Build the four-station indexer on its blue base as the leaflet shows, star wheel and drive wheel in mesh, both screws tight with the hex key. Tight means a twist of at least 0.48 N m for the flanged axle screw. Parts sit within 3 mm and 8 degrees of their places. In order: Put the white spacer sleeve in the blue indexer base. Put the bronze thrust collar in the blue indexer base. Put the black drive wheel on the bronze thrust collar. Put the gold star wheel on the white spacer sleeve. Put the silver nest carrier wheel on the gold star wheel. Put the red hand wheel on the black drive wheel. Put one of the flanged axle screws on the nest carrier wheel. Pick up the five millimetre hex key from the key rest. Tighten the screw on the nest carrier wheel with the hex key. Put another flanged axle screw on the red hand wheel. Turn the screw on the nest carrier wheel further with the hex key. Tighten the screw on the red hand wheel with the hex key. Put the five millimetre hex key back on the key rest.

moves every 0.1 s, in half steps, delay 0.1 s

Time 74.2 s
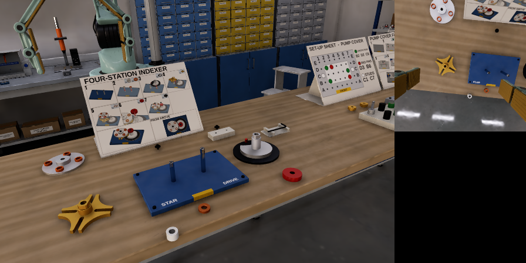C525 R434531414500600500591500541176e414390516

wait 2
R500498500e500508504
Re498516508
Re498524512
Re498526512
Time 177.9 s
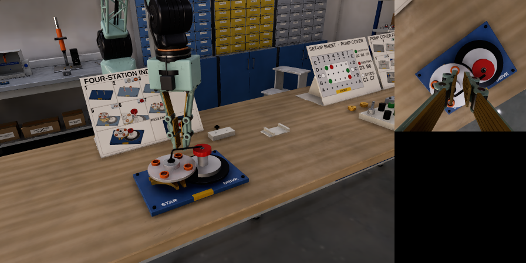C525 R485591430499600499595501469016e448421503

R483500408
R451502421
R421502449
R410502483
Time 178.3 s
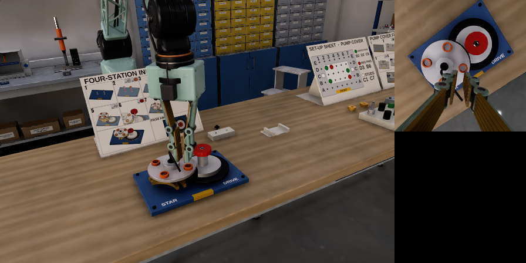C525 R484591413499600501595501469016e447430493

R412500523
R425500553
R455498579
R485498588
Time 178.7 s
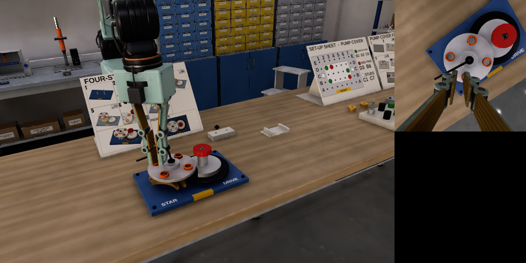C525 R467592415501600500595499469016e437424494

R517498582
R537500567
R549500545
R550502529
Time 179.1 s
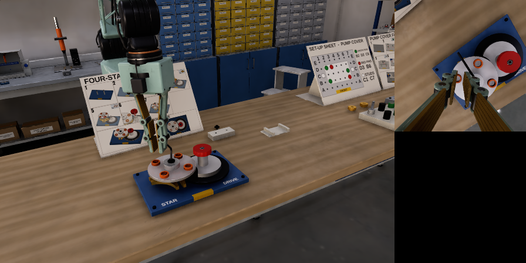C525 R468591431501600498595499469016e438417503

R542500513
R532500506
R512498502
R494494500
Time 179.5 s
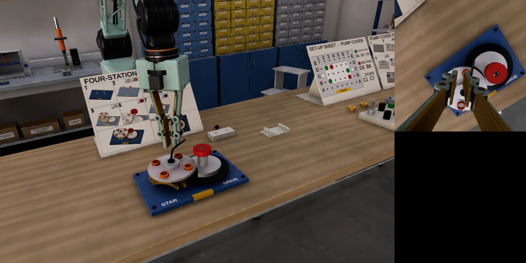C525 R476591435500600499595500469016e443417505

R484480500
R484466500
R492462500
R496468500
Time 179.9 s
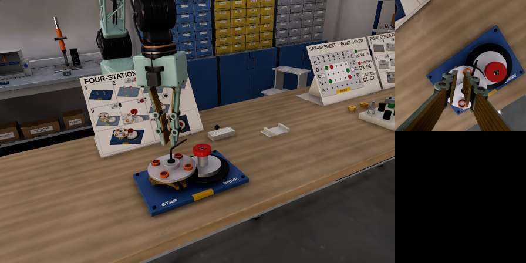C525 R474588435500600500595500469016e441415507

R500484498
hold
R500500500
hold
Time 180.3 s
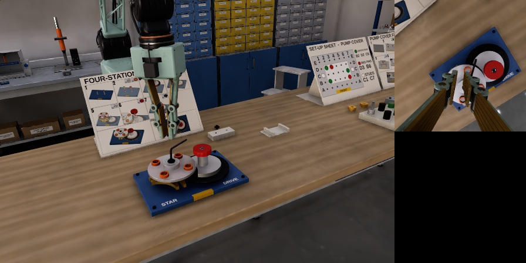C525 R474583435500600500595500469016e440413509

hold
R502492504
R506484514500498500522
R519474536500496500500
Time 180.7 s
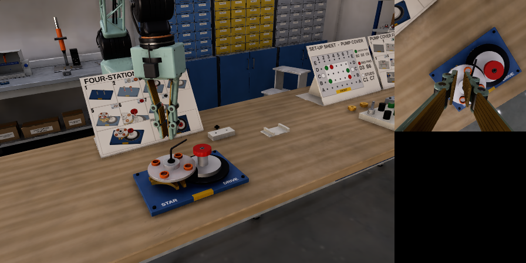C525 R474583435500600500595500469016e440413510

R531474560500494500500
R543482583500494500500
R549492595500492500500
R552510601502490500500
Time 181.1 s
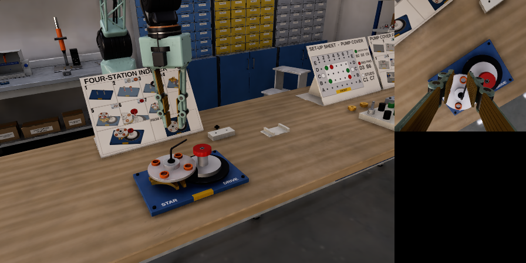C525 R480578447500600499596499473037e441407519

R551524599502490500500
R549540595504492500500
R549546595504492500500
R549548595504490498500
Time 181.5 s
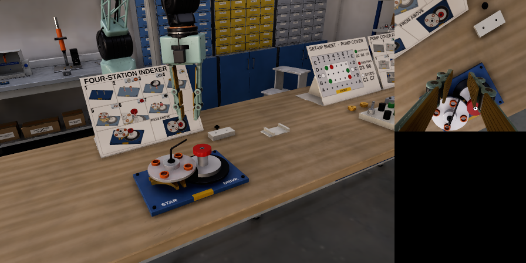C525 R490582467500600498598500479038e449405528

R549548597504490498500
R547550597504490498500
R549550597504490498500
R549548595502490498500
